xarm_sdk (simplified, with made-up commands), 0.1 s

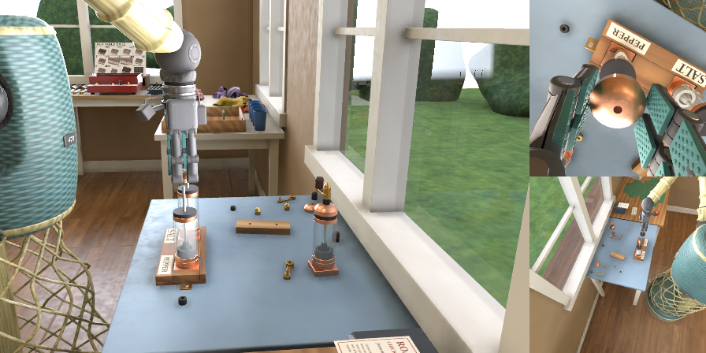R 514 -193 1032, 0 0 -100, -33 95 0, 46. Base. Camera 711 -1111 1310, -3 95 -30, 100 4 1
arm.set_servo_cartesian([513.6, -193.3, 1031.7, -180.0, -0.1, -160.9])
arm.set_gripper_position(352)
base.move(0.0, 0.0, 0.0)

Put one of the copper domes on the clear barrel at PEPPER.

arm.set_servo_cartesian([513.7, -193.3, 1021.0, -180.0, -0.1, -160.9])
arm.set_gripper_position(281)
